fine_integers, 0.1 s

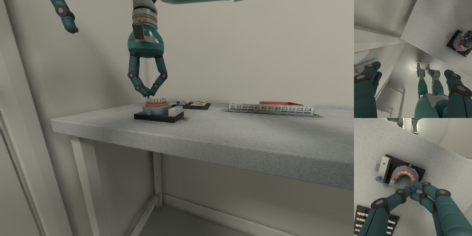R 528 33 73, 0 1 -100, 1 100 1, 0, tips 0 -10 144, 12 8 147, -12 0 143. L 451 231 193, 0 0 -100, 0 -100 0, 126, tips 0 75 145, 12 -74 147, -12 -74 147. Base. Camera 186 -10 79, 96 -10 -24, -11 -99 0
52842,3340,7316,204,31394,117,0,0,-1011,14423,1151,778,14677,-1151,46,14307,45124,23072,19257,-31403,28,-15,12610,0,7511,14546,1152,-7407,14654,-1151,-7407,14654,0,0,0

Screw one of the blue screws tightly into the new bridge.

52904,3032,7316,8076,30408,119,0,0,-225,14070,1152,-428,14174,-1151,-136,14304,45159,23063,19245,-31402,27,-11,12610,0,7511,14546,1151,-7407,14654,-1152,-7407,14654,15,3,1
